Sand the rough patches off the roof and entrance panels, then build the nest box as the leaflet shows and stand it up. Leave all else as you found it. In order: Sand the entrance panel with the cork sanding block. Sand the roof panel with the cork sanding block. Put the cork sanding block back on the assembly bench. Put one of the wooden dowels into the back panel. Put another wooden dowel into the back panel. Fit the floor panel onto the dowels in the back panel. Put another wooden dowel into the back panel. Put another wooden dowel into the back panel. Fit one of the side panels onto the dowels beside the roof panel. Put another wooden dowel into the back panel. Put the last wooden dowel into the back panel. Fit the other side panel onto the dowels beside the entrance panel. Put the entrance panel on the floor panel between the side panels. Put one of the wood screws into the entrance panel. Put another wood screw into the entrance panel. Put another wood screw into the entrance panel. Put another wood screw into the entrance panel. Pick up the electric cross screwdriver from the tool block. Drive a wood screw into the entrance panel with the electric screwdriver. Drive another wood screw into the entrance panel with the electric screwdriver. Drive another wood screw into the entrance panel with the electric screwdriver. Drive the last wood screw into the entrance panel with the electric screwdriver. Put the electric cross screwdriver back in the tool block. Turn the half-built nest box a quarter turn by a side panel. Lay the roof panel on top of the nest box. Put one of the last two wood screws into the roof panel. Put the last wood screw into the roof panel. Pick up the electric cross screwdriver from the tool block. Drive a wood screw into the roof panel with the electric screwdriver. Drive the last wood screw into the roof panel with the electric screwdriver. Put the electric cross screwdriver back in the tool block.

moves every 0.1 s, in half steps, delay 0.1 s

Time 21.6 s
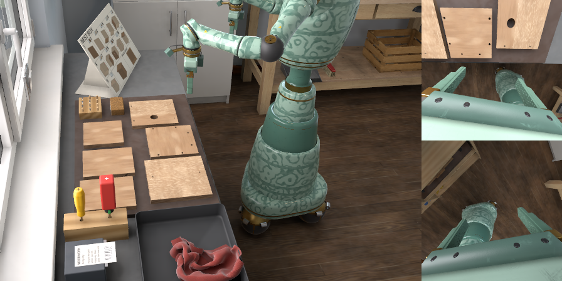C536 R549768845500600500521500598110e617733855 L500744672500600500500500600110e568688646

hold
E490498
E465495
E431490
E401485
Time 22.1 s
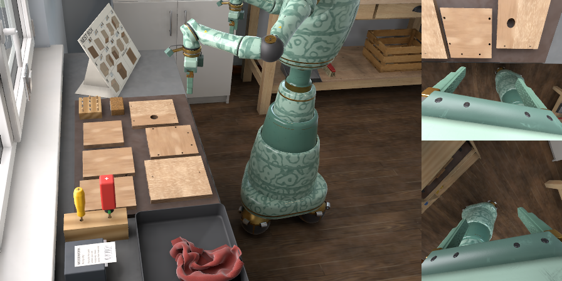C536 R549768845500600500521500598110e617733855 L500744672500600500500500600110e568688646

E385482
E389483
E412487
E446492
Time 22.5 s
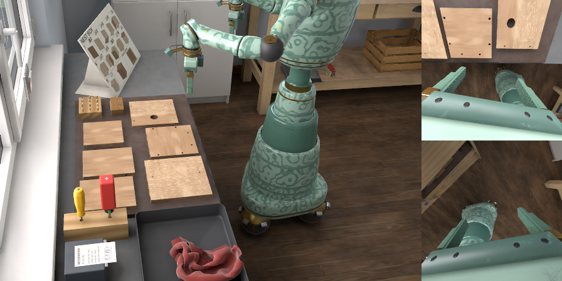C536 R549768845500600500521500598110e617733855 L500744672500600500500500600110e568688646

hold
hold
hold
hold
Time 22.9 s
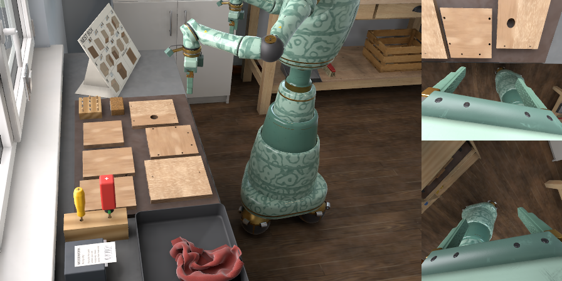C536 R549768845500600500521500598110e617733855 L500744672500600500500500600110e568688646

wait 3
L499496504
L496490513502502502500
L493484526502504502500e488490502
L489476539502508502500e482484503
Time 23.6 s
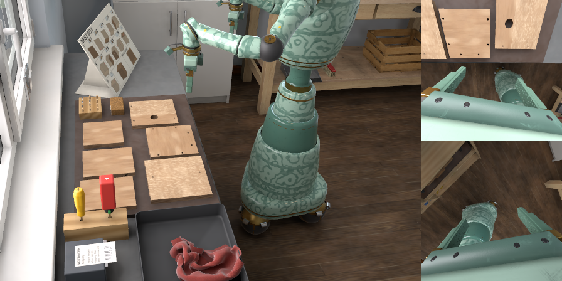C536 R548768845500600501521500598110e616733855 L499742675500600501501499600110e566687647

L489466547505508503500e477482506
L488460555505510503500e475478507
L491454559505510503500e471470508
L495450560505512503500e473464505
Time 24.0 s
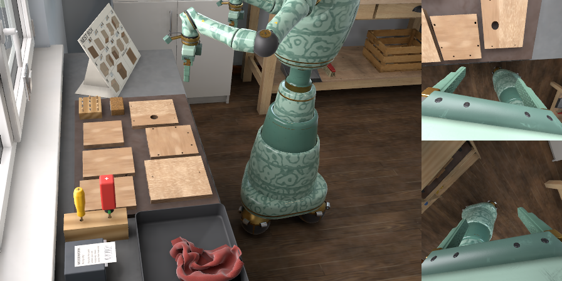C536 R548768845500600501521499598110e616733855 L497734686498600504508496600110e561682648

L499446559504512501500e471460508
L505444556502512502500e473456507
L510442551500510502500e477452506
L514446542500508500500e482450503
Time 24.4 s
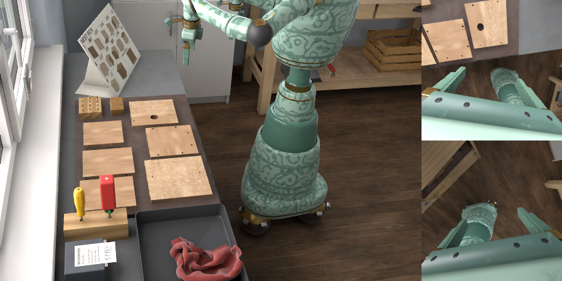C536 R548768845500600501521500598110e616733855 L498723698496600505516495599110e556673649

L519448535500508498500e486450503
L522452528498506498500e490450502
L525456522496504499500e494452501
L525462515495502497500e500456498
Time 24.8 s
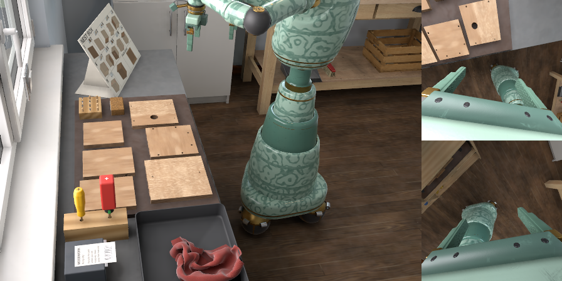C536 R548768845500600501521500598110e616733855 L501714704497600504520497598110e554665650

L526466509e500460500
L523472504497500496500e502464498
L521478502497500496500e504474497
Re500500498 L515482501e502478500
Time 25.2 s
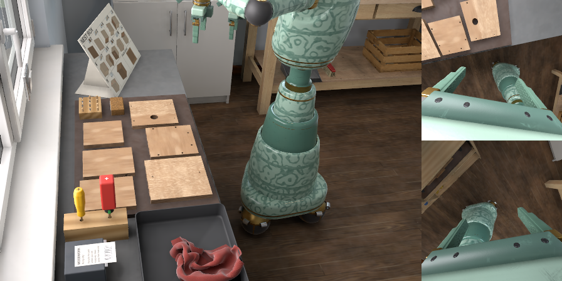C536 R548768845500600500521500598110e617733855 L507707705499600501521499598110e554655649

L510488500498498498500e500484502
L508494500e500488502
Le500498500
L500498500
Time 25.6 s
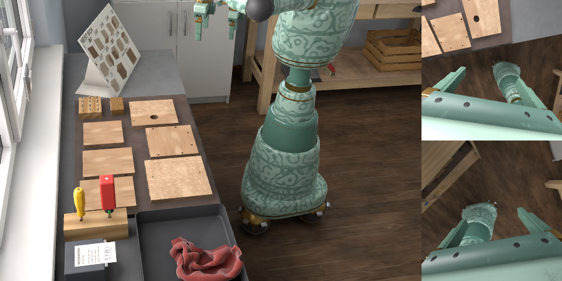C536 R548768845500600500521500598110e616733855 L509705705500600500520500598110e555653649

hold
hold
hold
R499498504502498502500
R494496511507492503500
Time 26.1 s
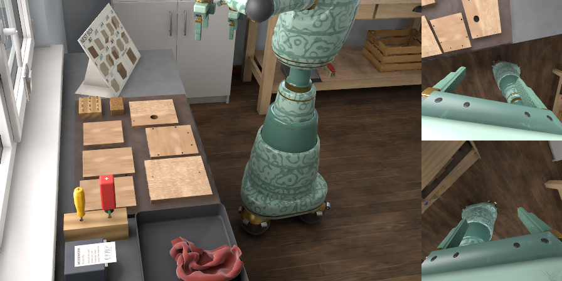C536 R548768845500600501521499598110e616733855 L508705705500600500520500598110e555653649

R486494523516482507500
R476490535524472510500
R468484545533464512500
R458476555541456512500
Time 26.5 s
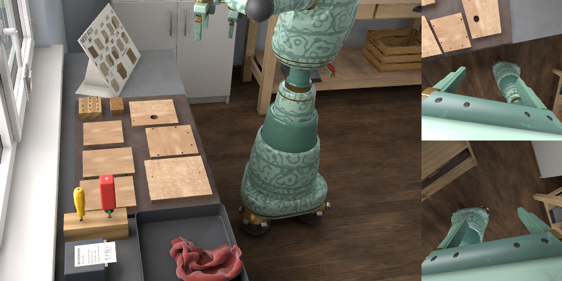C536 R544766852492598517502483599110e615732859 L508705705500600500520500598110e555653649

R449464561549446513500e488486523
R441450566559438511500e488484525
R434432568571430509500e487482529
R427414565582426505500e484478536
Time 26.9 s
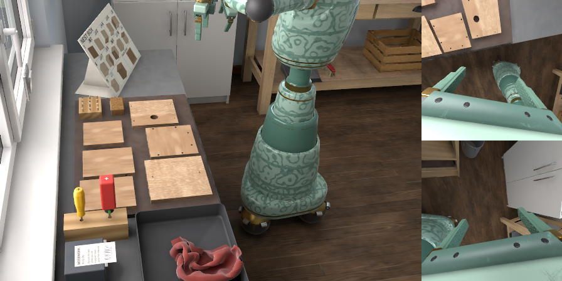C536 R532756865471583547465445576110e612728864 L508705705500600500520500598110e555653649

R421394556596422500500e485474540
R420378540609420493500e486470543
R422362517622420489500e488466545
R431352489633426485500
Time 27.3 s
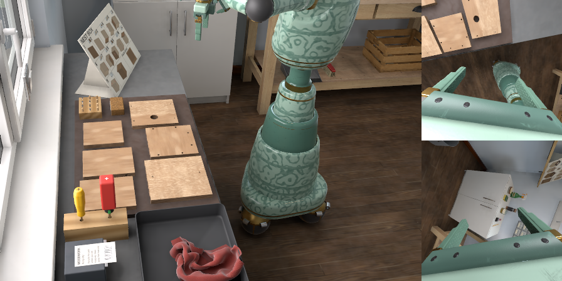C536 R515732874439539569439421490110e609722873 L508705705500600500520500598110e555653649

R441348456649432482500
R455358425659440482500
R473378393672448483500
R495408369683456489500e502442555
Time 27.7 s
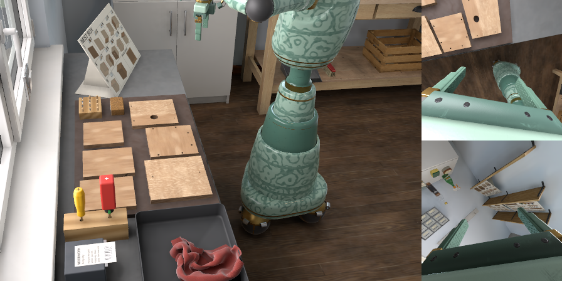C536 R505703859412481543457496410110e608713883 L508705705500600500520500598110e555653649

R520444350693464498500e505436556
R544492347697470507500e510434553
R563542353701472518500e516434550
R580586375699470529500e519432547
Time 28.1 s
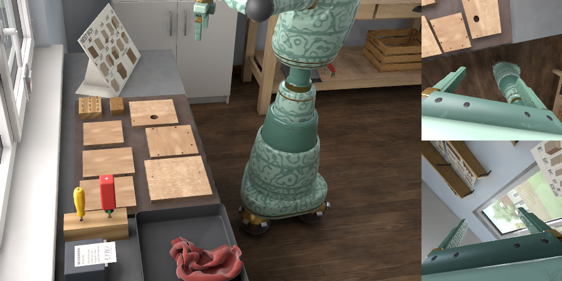C536 R511698832409463483471588462110e609704891 L508705705500600500520500598110e555653649

R585618412679464531500e520434541
R579632454660460526500e517434535
R562628492633460513500e512440528
R541614523605466496500e506448521
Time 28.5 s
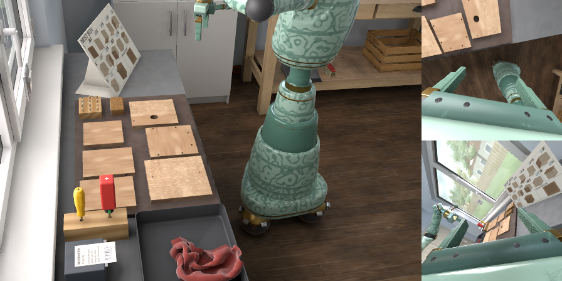C536 R528726817427509432448557564110e614688901 L508705705500600500520500598110e555653649

R519590545579476479500
R503564558559488466500
R492538563542500455500e483458507
R488516563531510451500
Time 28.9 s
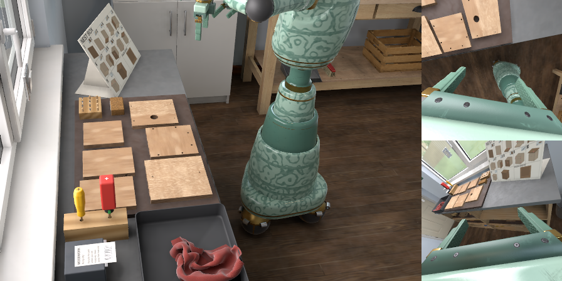C536 R531741828442554439449535579110e613679903 L508705705500600500520500598110e555653649

R490496563523516449500
R497484560519520450500
R505474558517522452500
R509466555516522456500
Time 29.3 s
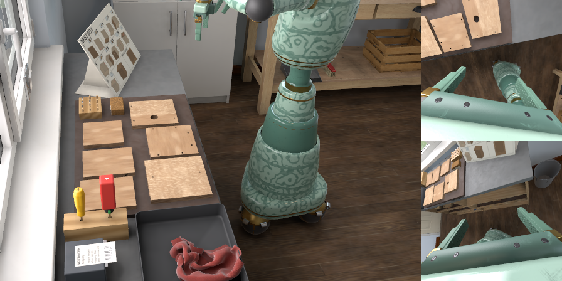C536 R530739842459580456473536589110e610672904 L508705705500600500520500598110e555653649

R514460554517522460500
R518454552517520462500
R522450549518520466500
R523448544517518470500
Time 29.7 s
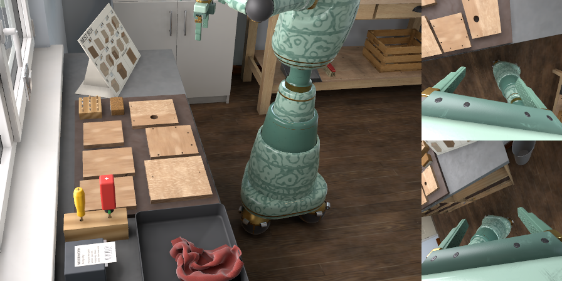C536 R533729853476593472496528596110e608665904 L508705705500600500520500598110e555653649

R524448542517516474500
R524448540516514477500
R523450536515514481500
R521452533515512483500
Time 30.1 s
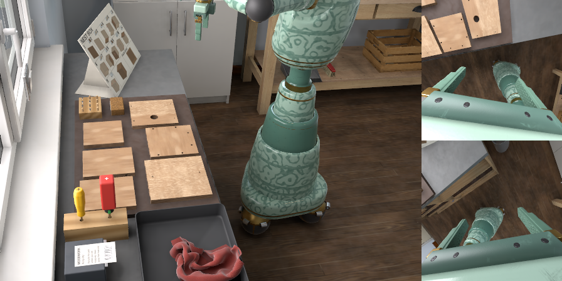C536 R538719863489598485511516598110e608659904 L508705705500600500520500598110e555653649

R520456531513510485500
R517458527512508488500
R514464522511506492500
R512470518509506494500
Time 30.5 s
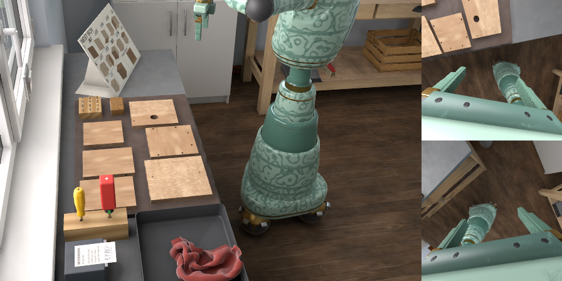C536 R541711869496600494517506598110e608656904 L508705705500600500520500598110e555653649

R511476514507504495500
R508480511505502495500
R505486507506502497500
hold
